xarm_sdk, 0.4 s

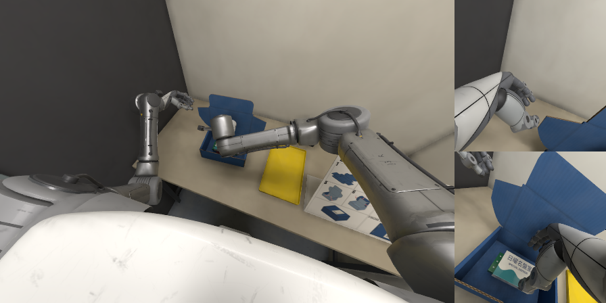R 574 168 907, 2 5 -100, 100 0 2, 75, tips 11 6 134, 25 97 136, 7 96 135, -11 96 131. L 669 381 981, 32 -75 -57, -92 -39 0, 30, tips 15 -28 134, 25 -74 135, 6 -74 135, -11 -74 131. Base. Head 16 57. Camera 123 25 1499, 53 15 -84, 28 -96 0
right.set_servo_cartesian([574.2, 167.7, 906.8, 178.7, -2.7, 89.9])
right.set_gripper_position(613)
right.move_thumb(11.2, 5.6, 133.8)
right.move_index(25.2, 96.8, 135.8)
right.move_middle(6.5, 96.4, 135.4)
right.move_ring(-11.2, 96.2, 131.2)
left.set_servo_cartesian([669.4, 380.7, 981.4, 179.9, -55.0, -66.7])
left.set_gripper_position(244)
left.move_thumb(14.8, -27.8, 133.9)
left.move_index(24.9, -73.8, 135.4)
left.move_middle(6.4, -73.6, 135.2)
left.move_ring(-10.9, -74.3, 130.9)
base.move(0.0, 0.0, 0.0)
head.move(16.5, 56.5)

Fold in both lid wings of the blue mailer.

right.set_servo_cartesian([572.9, 60.6, 937.2, 177.0, -17.5, 84.9])
right.set_gripper_position(361)
right.move_thumb(14.3, 22.9, 133.8)
right.move_index(25.2, 80.8, 135.2)
right.move_middle(6.5, 79.5, 135.5)
right.move_ring(-11.1, 78.7, 131.2)
left.set_servo_cartesian([669.3, 378.9, 982.0, 180.0, -54.9, -66.7])
left.set_gripper_position(245)
left.move_thumb(14.6, -27.5, 133.9)
left.move_index(25.0, -73.5, 135.4)
left.move_middle(6.5, -73.2, 134.8)
left.move_ring(-10.9, -74.2, 131.0)
base.move(-0.2, 0.0, 0.0)
